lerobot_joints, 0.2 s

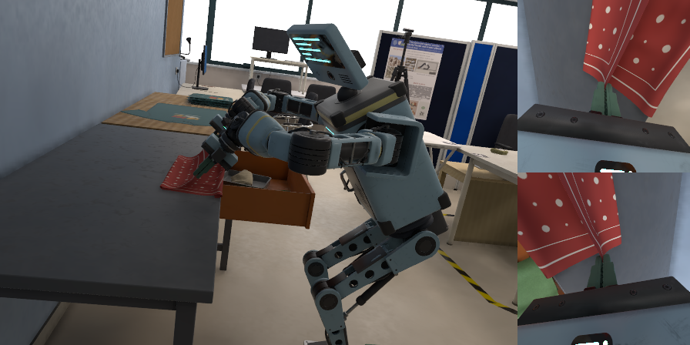R joints 128 45 -95 111 55 -72 -17, 622 -196 234, 63 1 -78, 78 -1 63, 2. L joints 124 45 -90 111 54 -74 -19, 620 191 232, 62 -2 -79, -79 1 -62, 2. Torso joints 295. Base. Camera 542 1458 618, -8 -96 -27, -99 5 13
{"right_j1.pos": 127.8, "right_j2.pos": 44.7, "right_j3.pos": -95.0, "right_j4.pos": 110.7, "right_j5.pos": 55.0, "right_j6.pos": -72.3, "right_j7.pos": -16.8, "right_grip.pos": 2, "left_j1.pos": 124.0, "left_j2.pos": 44.6, "left_j3.pos": -90.3, "left_j4.pos": 110.9, "left_j5.pos": 54.2, "left_j6.pos": -74.3, "left_j7.pos": -19.3, "left_grip.pos": 2, "t1.pos": 295.0, "forward.pos": 0.0, "left.pos": 0.0, "turn_left.pos": 0.0}

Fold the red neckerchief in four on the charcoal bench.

{"right_j1.pos": 127.6, "right_j2.pos": 44.8, "right_j3.pos": -95.0, "right_j4.pos": 110.8, "right_j5.pos": 54.9, "right_j6.pos": -72.2, "right_j7.pos": -16.7, "right_grip.pos": 0, "left_j1.pos": 123.9, "left_j2.pos": 44.7, "left_j3.pos": -90.3, "left_j4.pos": 111.0, "left_j5.pos": 54.2, "left_j6.pos": -74.4, "left_j7.pos": -19.2, "left_grip.pos": 0, "t1.pos": 295.1, "forward.pos": 0.0, "left.pos": 0.0, "turn_left.pos": 0.0}
